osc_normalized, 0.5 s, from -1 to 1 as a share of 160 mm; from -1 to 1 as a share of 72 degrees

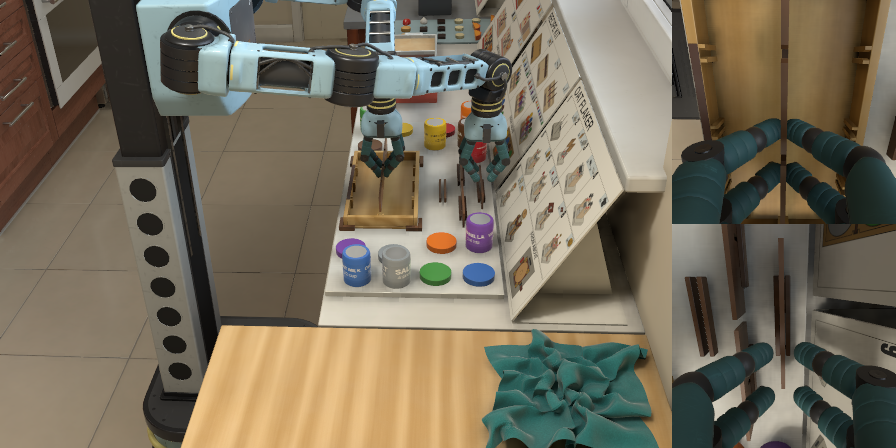R 590 -31 842, 0 0 -100, 100 0 0, 14, tips 19 -15 131, 19 15 131, -19 15 131, -19 -15 131. L 383 -1 836, 0 0 -100, 100 0 0, 0, tips 19 7 130, 19 -7 131, -19 -7 131, -19 7 131. Base. Camera 480 -1524 1673, -11 84 -54, 99 10 -5

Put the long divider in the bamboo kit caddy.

[-0.009, -0.006, -0.172, 0.000, 0.000, 0.000, 0.76, 0.000, 0.000, 0.000, 0.000, 0.000, 0.000, 0.000, 0.000, 0.000, 0.000, 0.000, 0.000, 0.010, 0.007, -0.023, 0.015, -0.001, 0.000, 1.00, 0.000, 0.000, 0.000, 0.000, 0.000, 0.000, 0.000, 0.000, 0.000, 0.000, 0.000, 0.000, 0.000, 0.000, 0.000]
